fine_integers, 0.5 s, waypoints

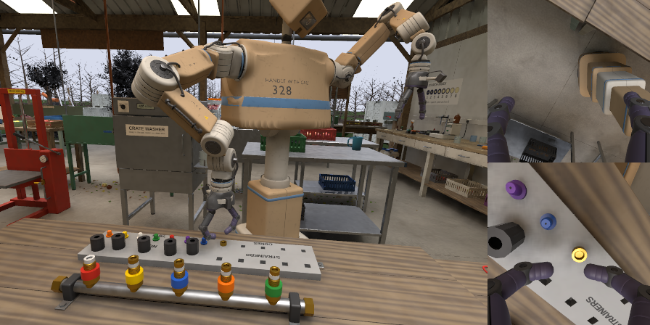R 232 -339 893, 0 0 -100, -25 97 0, 32, tips 0 -24 130, 0 24 131. L 303 360 1261, 0 0 -100, 0 -100 0, 126, tips 0 75 146, 0 -74 147. Base. Camera 848 -580 1275, -87 44 -23, 44 90 4
23216,-33894,89320,3913,-31159,57,3164,0,-2428,13000,0,2395,13065,30329,35985,126060,31410,6,-26,12610,0,7457,14601,0,-7409,14653,0,0,0

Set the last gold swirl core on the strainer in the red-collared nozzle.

22571,-32496,87839,3915,-31170,21,3168,0,-2470,13003,0,2405,13058,30312,35982,126064,31405,6,-17,12610,0,7458,14601,0,-7410,14652,5,18,2
